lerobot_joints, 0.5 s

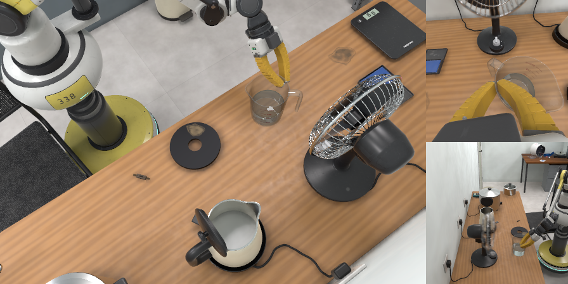R joints -56 57 134 -34 68 54, 566 557 122, 64 3 -77, 13 -99 7, 1. Torso joints 110. Camera 989 101 1036, -38 17 -91, 56 83 -8
{"j1.pos": -56.1, "j2.pos": 57.0, "j3.pos": 134.1, "j4.pos": -34.1, "j5.pos": 67.5, "j6.pos": 54.2, "grip.pos": 1, "t1.pos": 110.0}

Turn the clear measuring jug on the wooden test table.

{"j1.pos": -55.2, "j2.pos": 54.2, "j3.pos": 137.7, "j4.pos": -30.2, "j5.pos": 62.3, "j6.pos": 45.0, "grip.pos": 0, "t1.pos": 110.0}
